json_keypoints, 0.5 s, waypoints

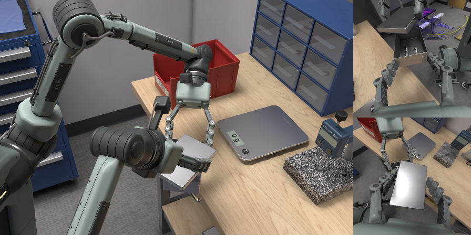R 479 220 187, 20 69 -70, 96 -28 0, 83. L 454 315 106, 19 -85 -49, -98 -22 0, 79. Camera 632 -253 729, -26 70 -67, 94 35 0
{"right": {"points": [455.5, 137.5, 270.6, 430.1, 234.1, 186.6, 528.7, 205.7, 186.8]}, "left": {"points": [430.9, 417.2, 164.7, 405.7, 304.2, 105.8, 502.5, 326.1, 106.0]}}

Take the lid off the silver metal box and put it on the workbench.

{"right": {"points": [524.2, 143.1, 246.7, 543.3, 236.4, 161.9, 610.7, 182.6, 161.8]}, "left": {"points": [410.7, 443.3, 161.8, 459.1, 340.7, 103.7, 517.3, 404.0, 103.8]}}
